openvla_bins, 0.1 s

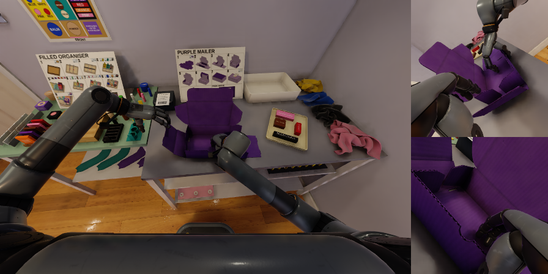R 57 68 667, -2 63 78, -25 -76 60, 61, tips 17 8 123, 27 88 124, 6 82 123, -16 80 121. L -223 -44 609, 15 49 86, -97 23 3, 96, tips 17 12 122, 29 -106 124, 6 -107 125, -18 -107 121. Base. Head 0 53. Camera 590, 0 -61 -79

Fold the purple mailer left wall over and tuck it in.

128 128 128 128 128 128 158 128 128 128 128 128 128 128 128 128 128 128 128 122 130 127 128 127 127 199 128 125 128 128 131 128 128 131 128 128 131 128 128 128 128 128 128
